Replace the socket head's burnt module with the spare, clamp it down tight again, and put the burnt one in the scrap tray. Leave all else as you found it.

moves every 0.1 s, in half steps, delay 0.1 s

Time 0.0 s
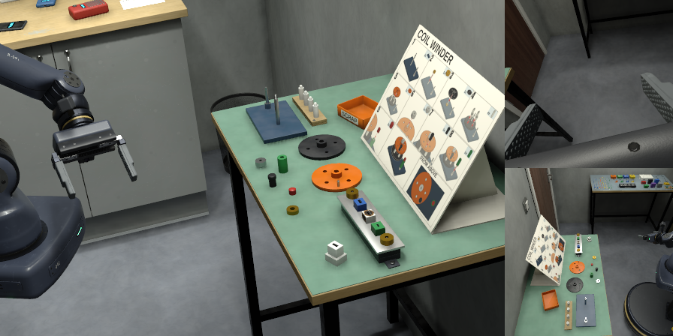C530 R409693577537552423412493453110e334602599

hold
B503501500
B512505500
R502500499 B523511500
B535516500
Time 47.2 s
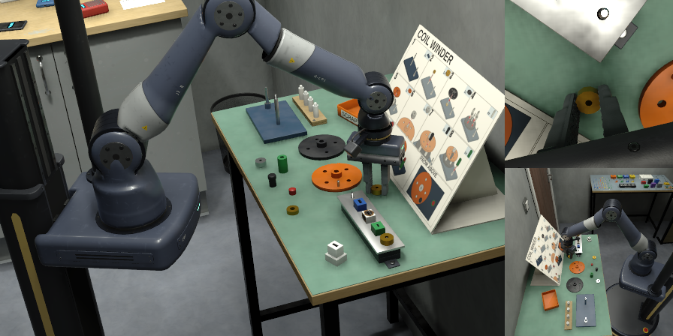C530 R541738623500600500408500539023e475627622

hold
hold
R497500499500500500517
hold
hold
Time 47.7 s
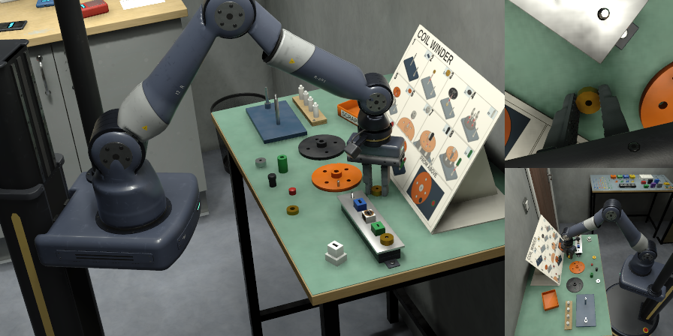C530 R541739623500600500408500539028e475627622

hold
R497488499
R497472499
R499456494500510500500
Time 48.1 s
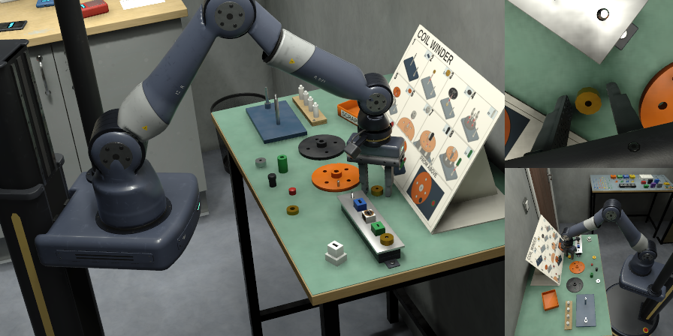C530 R541738623500600500408500539040e475627622

R498446483500530500500
R496448469500554500500
R495456458500578500500
R495470449500592500500
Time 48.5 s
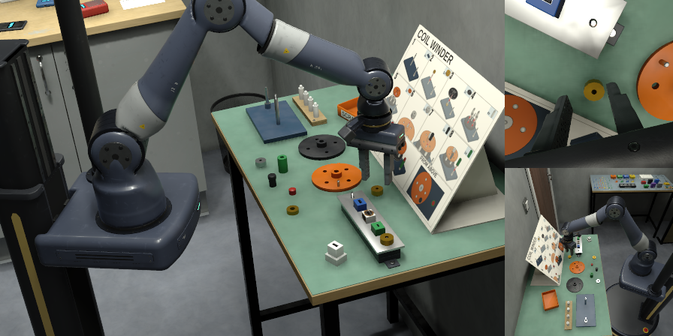C530 R541728620500600500418500558040e471623620

R496478444500600500500
R495486443500602500500
R496490444500602500500
R494494445500602500500
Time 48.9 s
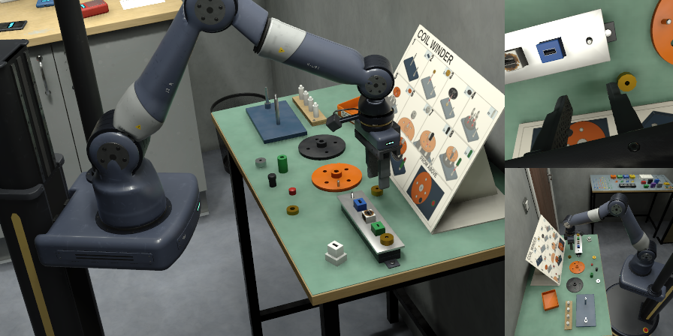C530 R540723610500600500468500595040e468621615

R495496447500602500500
R496498446500602500500
R496498446499600498500
R494498445499600498500
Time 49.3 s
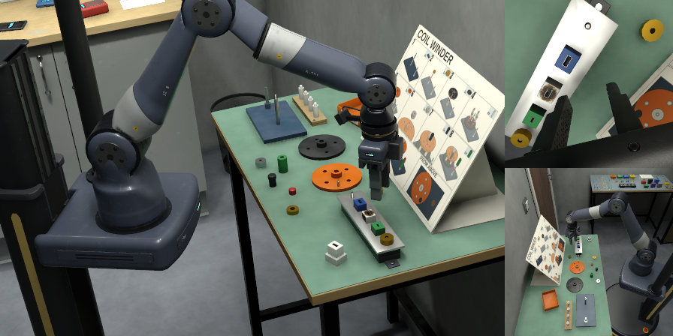C530 R540722597500600500551500586040e468622610

R494498445500602500500
R494500445500604500500
R496500444500602500500
R496498444500602500500
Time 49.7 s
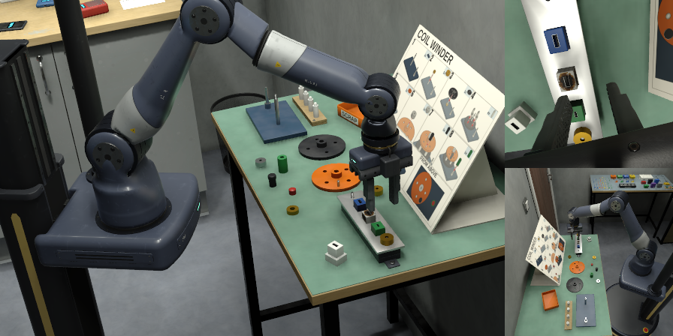C530 R539722585500600500596500527040e468623605

R494498445500602500500
R495500447499600498500
R495500452499592498500
R497502461500576500500
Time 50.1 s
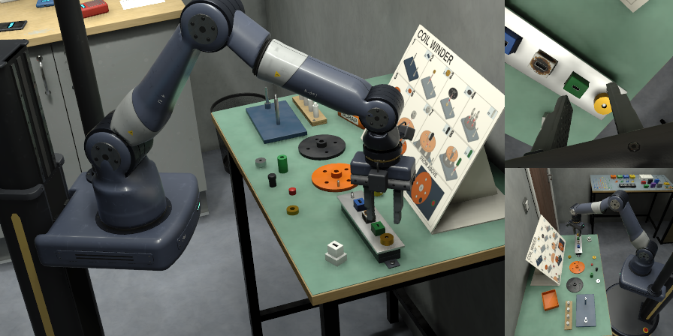C530 R538723574500600500589500454040e469624599

R498506472500554500500
R498506486500528500500
R497500495499510498500
hold
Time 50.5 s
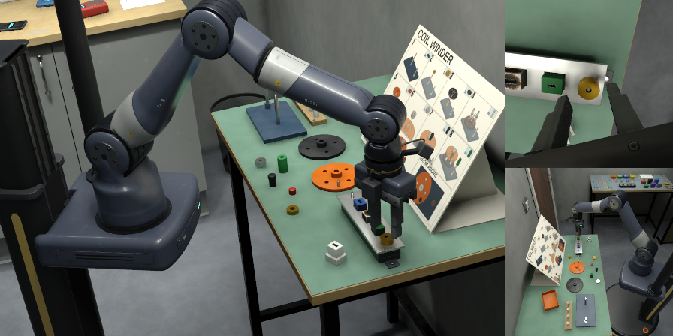C530 R538724567500600501562501422040e470626596

R498498501500500500500
hold
hold
hold
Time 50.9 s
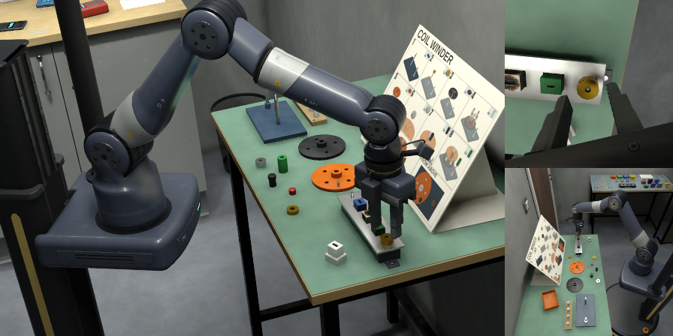C530 R538724567500600500561500421040e470626596

hold
R498498501
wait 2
R499508503500500500494
R499520503
R499526503
R498524501
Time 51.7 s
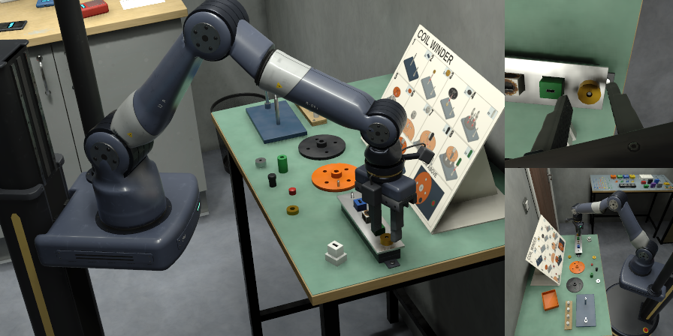C530 R538727568500600500561500421040e470627596

R498518501
R499520498497500499465
hold
hold
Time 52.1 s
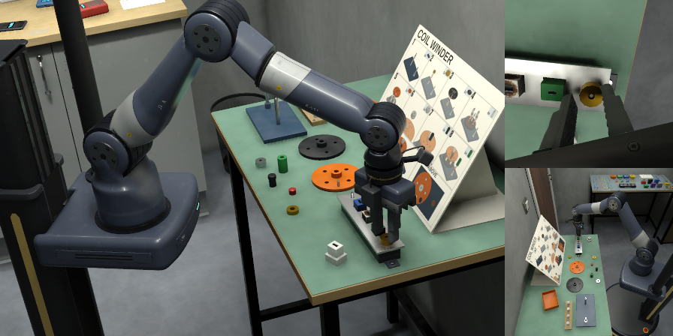C530 R539728568500600501562500421024e471628595

hold
hold
hold
R498510501500484500500
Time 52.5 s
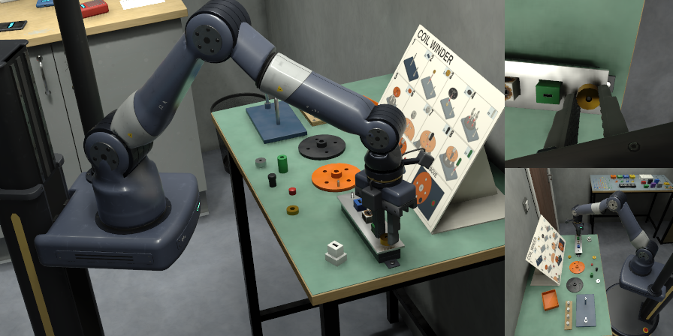C530 R538728568500600500562500421023e471628595

R498510501500464500500
R496510502500434500500
R496510502500408500500
R496510502499398503500
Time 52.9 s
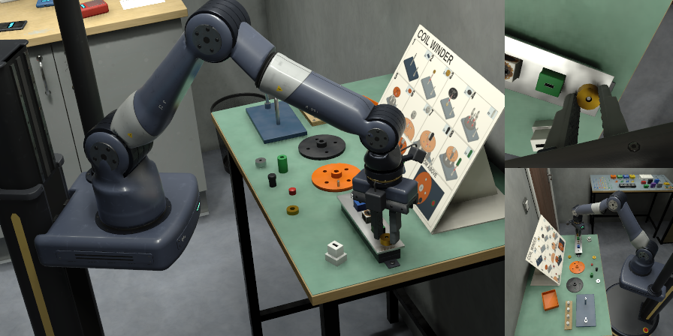C530 R538728568501600500585499447023e471628595

R496510502499394503500
R496510502501394502500
R496510502501394502500
R496510502501396502500
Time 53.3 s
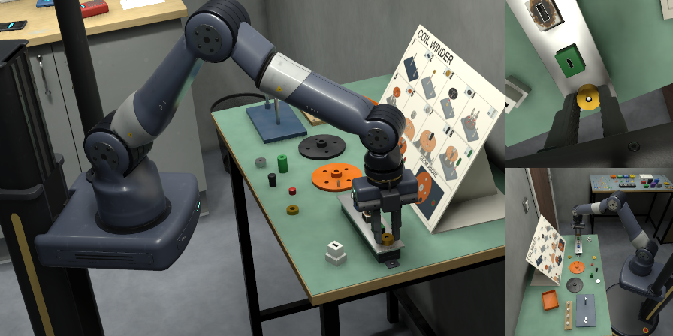C530 R539728568501600500598499522023e471628596

R496510502499394503500
R496510502499394503500
R496510502501394502500
R496510502501396502500
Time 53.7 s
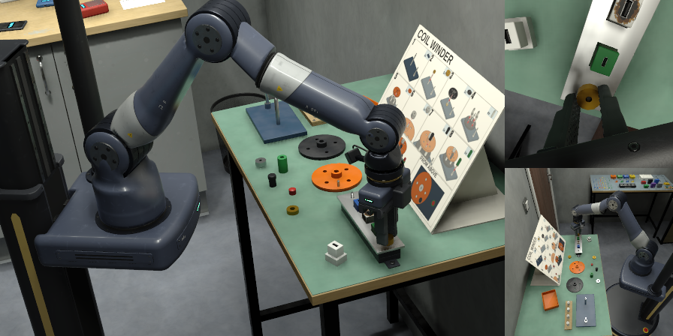C530 R539728568501600500554500584023e471628596

R496510502499394503500
R496510502499394503500
R496510502501394502500
R496510502501396502500
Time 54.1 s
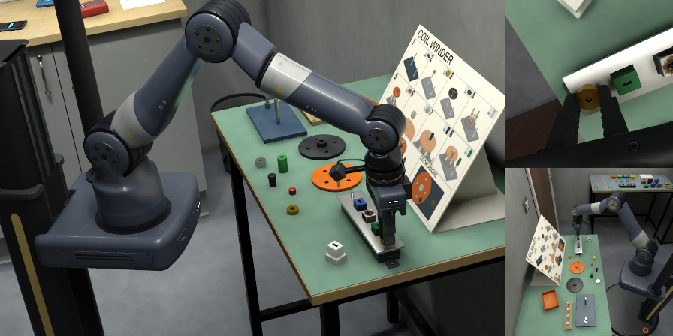C530 R539728568500600500479500598023e471628595

R496510502501394502500
R496510502498394501500
R496510502498394501500
R496510502499394503500
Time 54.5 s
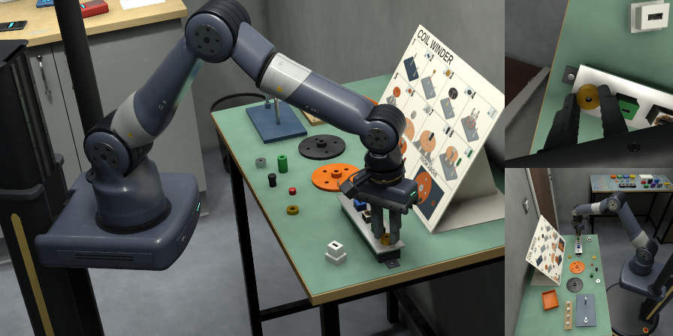C530 R539728568501600500422500563023e471628595

R496510502501394502500
R496510502501394502500
R496510502501392502500
R496510502499392503500
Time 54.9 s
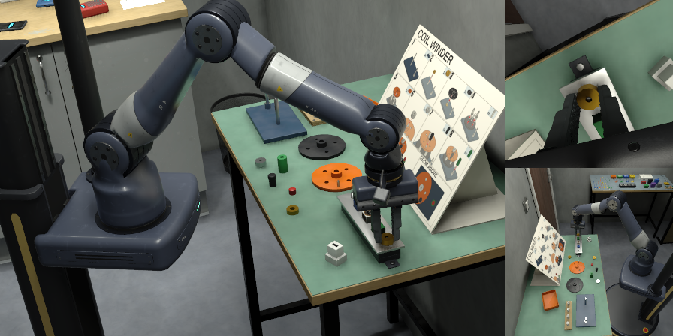C530 R539728568500600500402500481023e471628595

R496510502499398503500
R496510502501420502500
R498510501500448500510
R498510501500472500508
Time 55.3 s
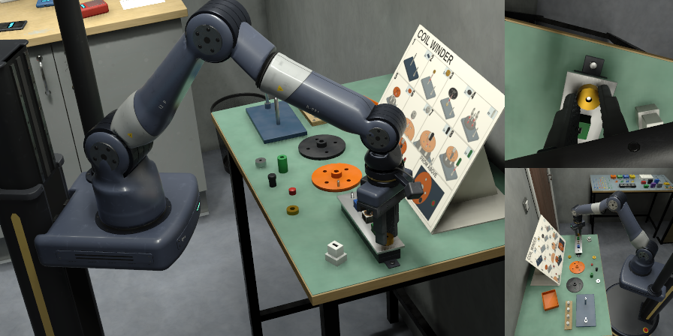C530 R538728568500600500434500425023e471628596

hold
R497498499500512500500
R497498499500534500500
R498498501502564499500
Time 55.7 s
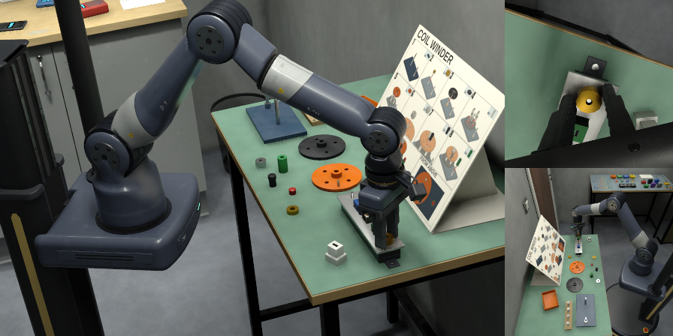C530 R538730568500600500437500423031e472628596

R498498501502592499500
R497498499500604500500
R497498499500608500500
R498498501500608500500
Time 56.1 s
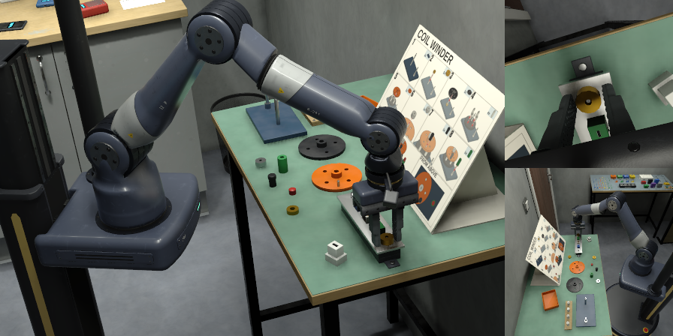C530 R538730568500600500402500482031e472628595

R498498501500608500500
R498500501500608500500
R498500501500608500500
R498498501499606498500
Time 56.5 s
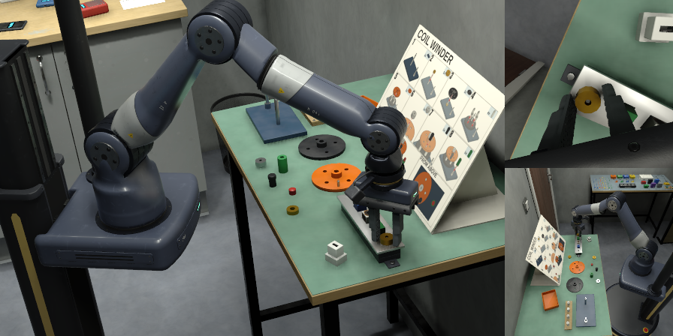C530 R538730568500600500419500559031e472628595

R498498501499606498500
R497498499502608499500
R497500499502606499500
R497500499500606500500
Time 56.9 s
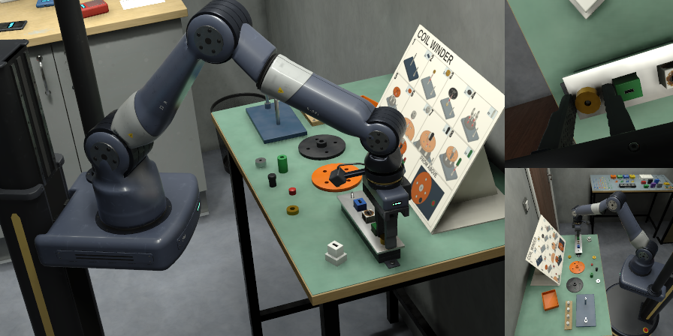C530 R538730568500600500485500599031e472628595

R498498501500608500500
R498498501500608500500
R498498501499608498500
R498498501499606498500
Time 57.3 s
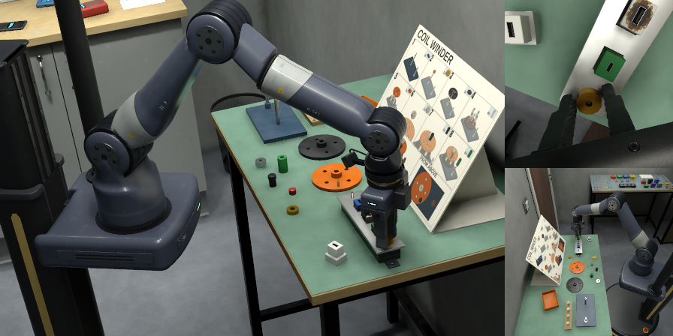C530 R538730568500600500561500579031e472628595

R498498501502606499500
R499500498502608499500
R499500498500608500500
R498498501500606500500
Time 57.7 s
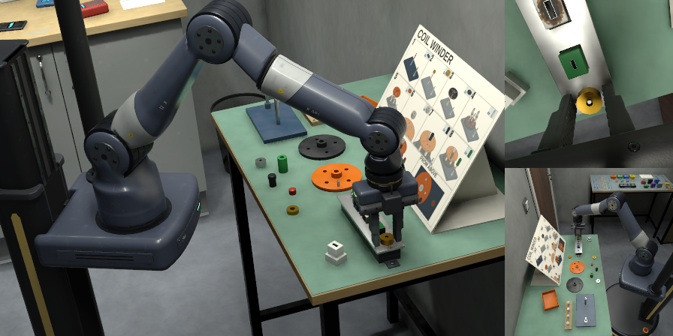C530 R538730568500600500598500521031e472628595

R498498501499606498500
R497498499499608498500
R497498499500608500500
R498498501502608499500
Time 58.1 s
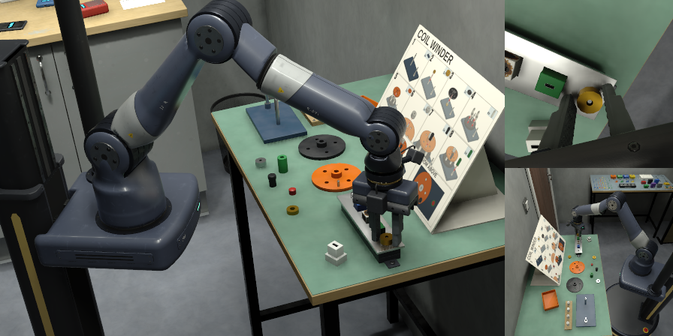C530 R538730568500600500578500437031e472628596

R498500501500602500500
R497498499500580500500
R498498501499550498469
R498498501499526498500
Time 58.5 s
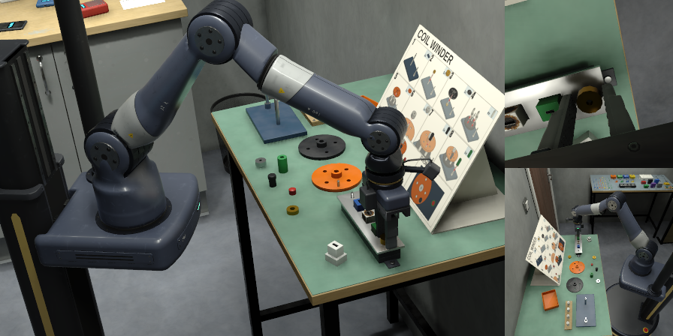C530 R538730568500600500523500403031e472628595

R498500501500512500500
hold
hold
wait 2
R496498502500484500500
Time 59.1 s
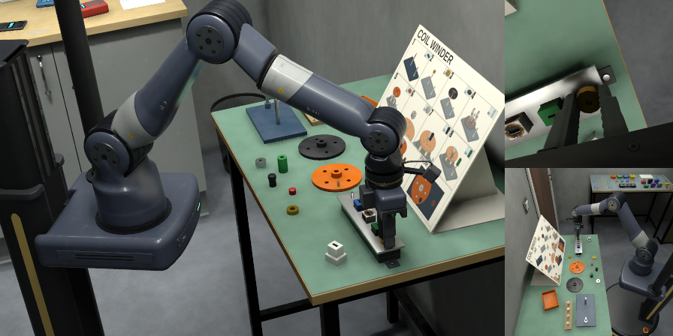C530 R538730568500600500515500401023e472628595

R496498502500464500500
R496498502500434500500
R498498501500406500500
R496498502500392500500
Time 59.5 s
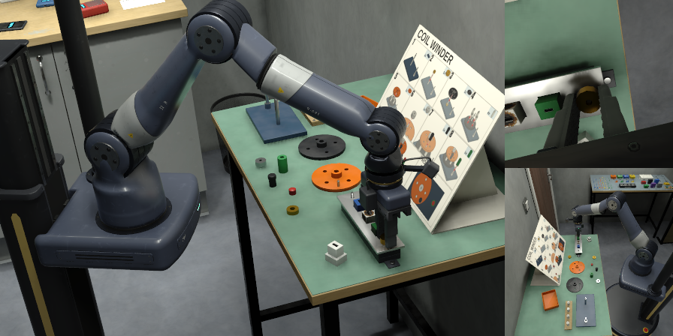C530 R538730568500600500540500408023e471628595

R496498502500390500500
R496498502498392501500
R496498502498392501500
R496498502498392501500
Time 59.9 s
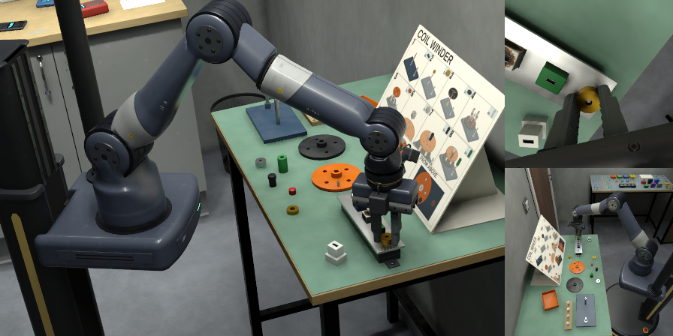C530 R539730568501600500594499465023e471628595

R496498502500392500500
R496498502499392503500
R496498502499392503500
R496498502500390500500
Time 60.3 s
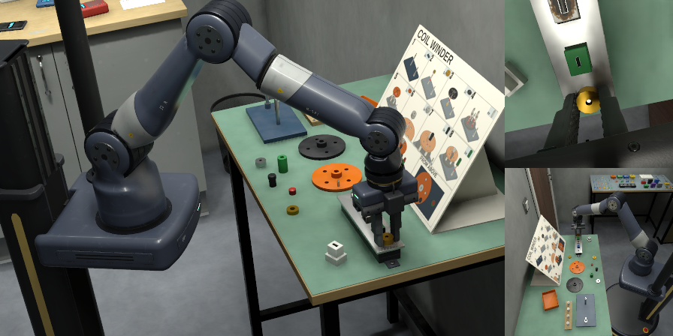C530 R539730568501600500591499542023e471628595

R496498502500392500500
R496498502499394503500
R496498502498392501500
R496498502498392501500
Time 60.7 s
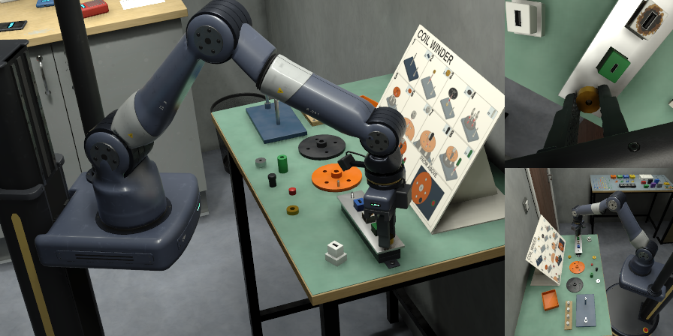C530 R539730568501600500533499594023e471628595

R496498502498392501500
R496498502498390501500
R496498502498390501500
R496498502498390501500
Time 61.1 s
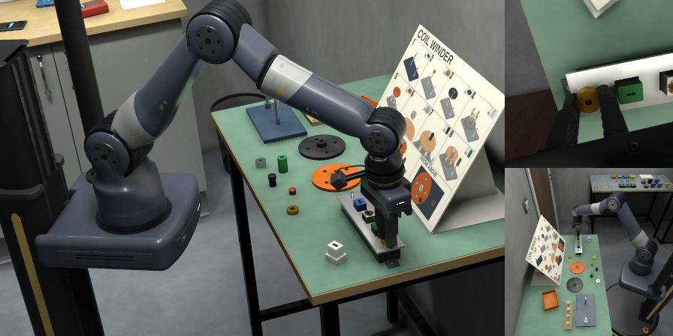C530 R539730568500600501456500590023e471628595

R496498502498392501500
R496498502498392501500
R496498502498392501500
R496498502498390501500
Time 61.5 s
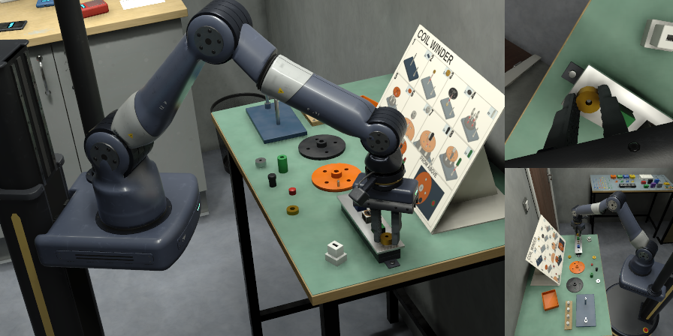C530 R539730568500600501405500531023e472628595

R496498502498390501500
R496498502498392501500
R496498502500398500500
R496498502500418500500
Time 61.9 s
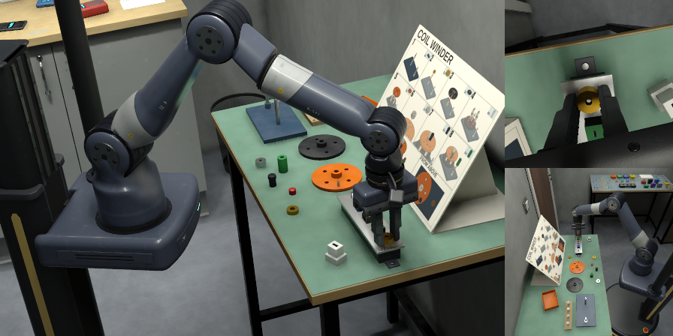C530 R539730568500600500411500454023e472628595

R496498502500446500510
R496498502500472500508
hold
R496500502500512500500
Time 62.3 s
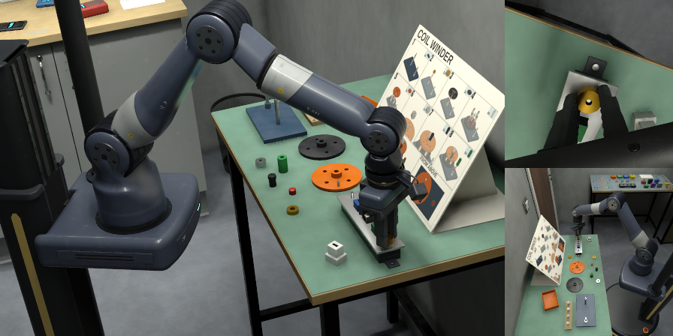C530 R538730568500600500439500421023e471628595

R496500502500534500500
R496498502500564500500
R498498501500592500500
R500498500500604500500
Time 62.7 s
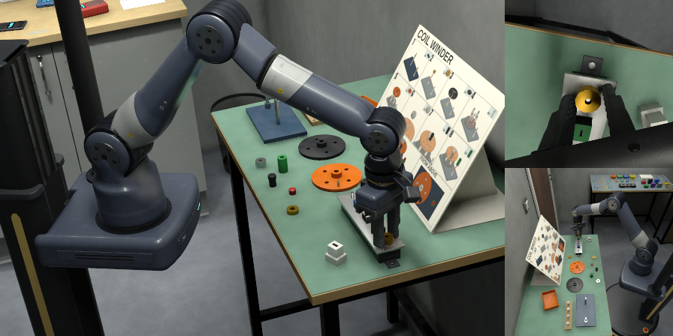C530 R538730568500600500421500439031e471628595

R499500498500608500500
R497498499500608500500
R497498499500608500500
R498498501499608498500
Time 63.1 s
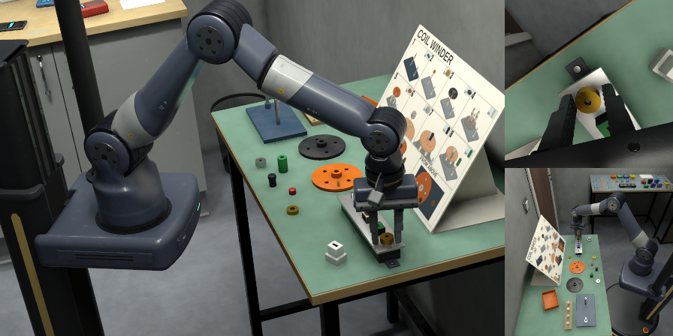C530 R538730568500600500401499513031e472628595

R498498501499606498500
R498498501502608499500
R500498500502608499500
R499498498500608500500
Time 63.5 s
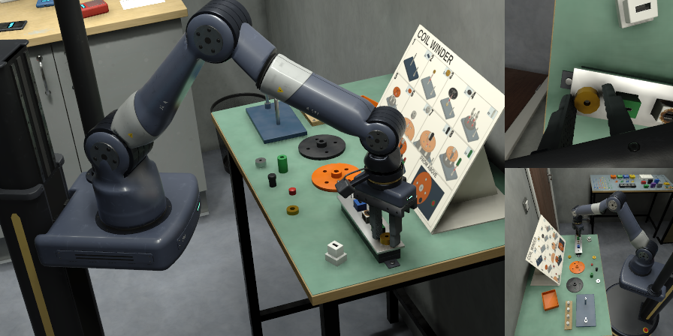C530 R538730568500600500440500580031e471628595

R497498499500608500500
R498500501500606500500
R498500501500606500500
R498498501500606500500
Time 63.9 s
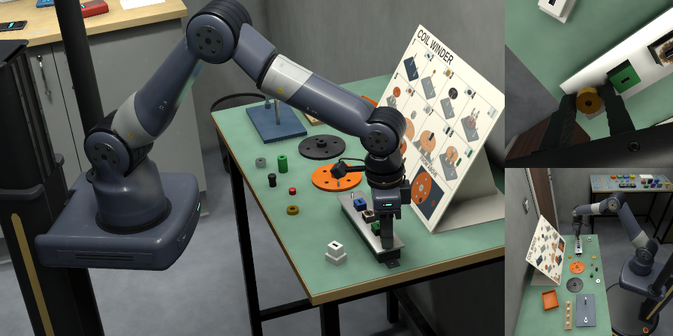C530 R538730568500600500506500600031e472628595

R497498499501606497500
R497498499501606497500
R497498499500608500500
R498498501500608500500
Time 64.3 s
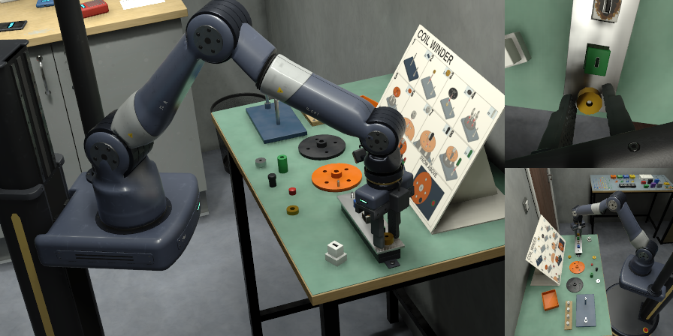C530 R538730568500600500581500558031e471628595

R498498501500608500500
R498498501500606500500
R498500501499608498500
R498500501499608498500
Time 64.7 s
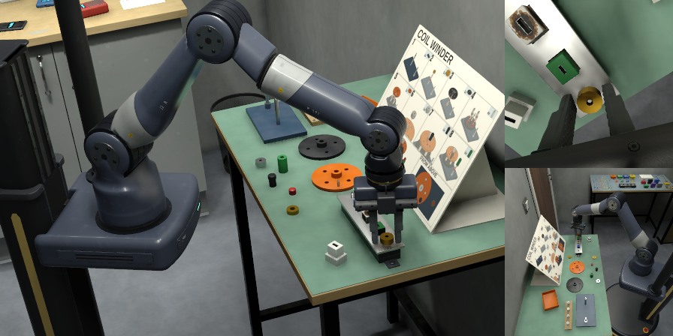C530 R538730568500600500598500482031e472628595

R497498499502608499500
R499498498502606499500
R497498499500602500500
R498498501500580500500
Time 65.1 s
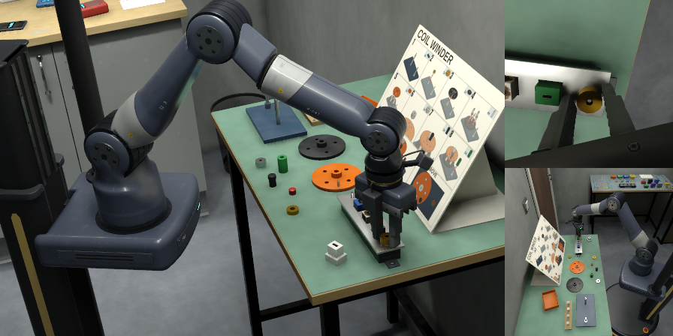C530 R538730568500600500564500423031e472628595

R498498501499552498469
R498498501499526498500
R498498501500510500500
hold
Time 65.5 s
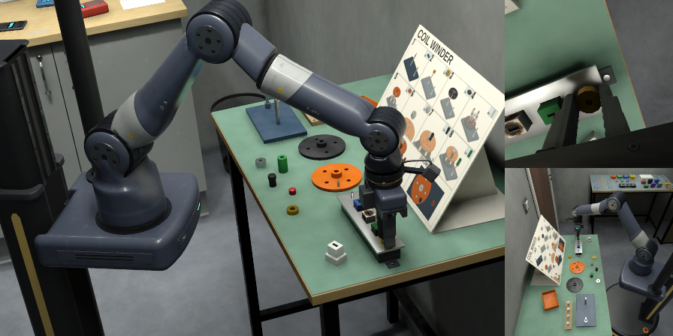C530 R538730568500600500516500401024e471628595

hold
hold
hold
hold
R496498502500484500500
